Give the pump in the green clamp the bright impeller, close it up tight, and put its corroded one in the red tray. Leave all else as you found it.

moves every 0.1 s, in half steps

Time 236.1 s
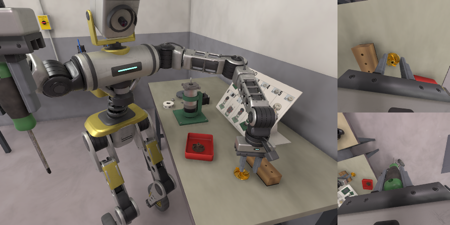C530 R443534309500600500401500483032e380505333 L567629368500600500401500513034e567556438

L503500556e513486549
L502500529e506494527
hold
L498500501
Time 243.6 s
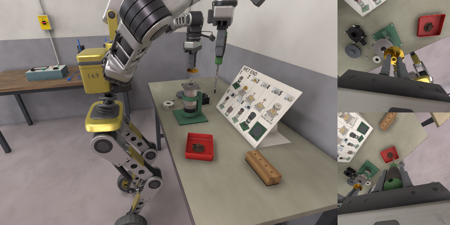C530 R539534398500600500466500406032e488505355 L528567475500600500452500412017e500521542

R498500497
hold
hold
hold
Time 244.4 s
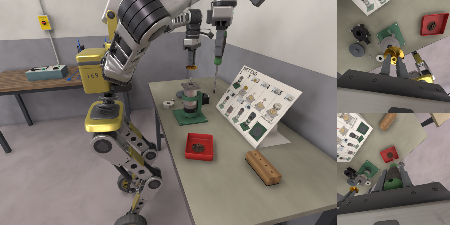C530 R539534398500600500466500406032e487505354 L528566484500600500452500412017e497521547

L503526527
L502550518500498500500
L499556510
L500548504
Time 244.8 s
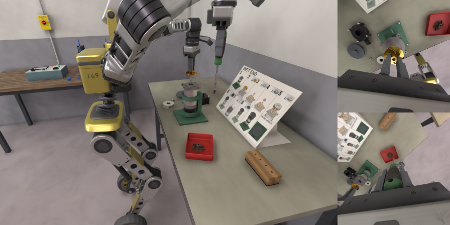C530 R539534397500600500466500406032e487505354 L528576487500600500453500412017e497526552

L500528500
hold
L498500501
hold
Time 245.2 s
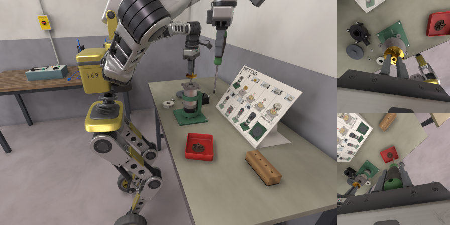C530 R539534397500600500466500406032e487505354 L528578487500600500453500412017e497528552

L500500500
L500504500e499494498
L500508500
L499510498
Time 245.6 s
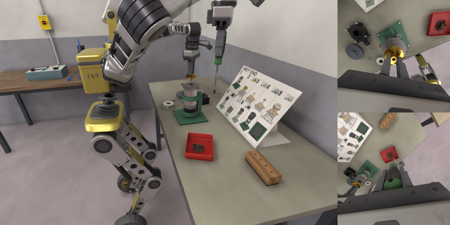C530 R539534397500600500466500406032e487505354 L528579487500600500453500412017e497528552

L500512500
L500510500
L498510501
L498510501
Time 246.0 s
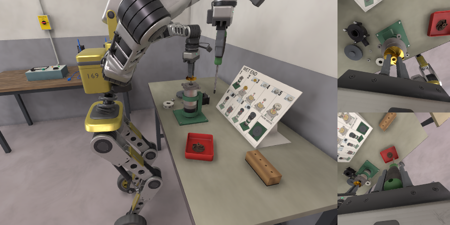C530 R539534397500600500466500406032e487505354 L528582487500600500453500412017e497529553

L500510500
L500510500
L500510500
L500510500
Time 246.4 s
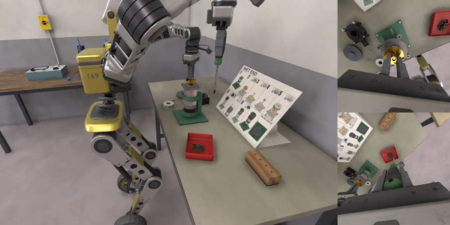C530 R539534397500600500466500406032e487505354 L528584487500600500453500412017e497530553

L500510500
L500512500
L500510500
L500510500
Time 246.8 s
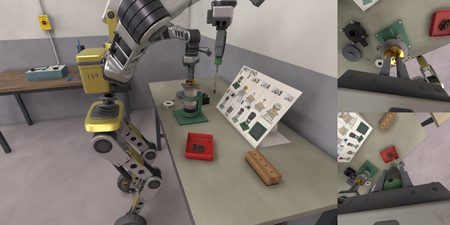C530 R539534397500600500466500406032e487505354 L528587487500600500453500412017e498532553

L500510500
L500510500
L500510500
hold
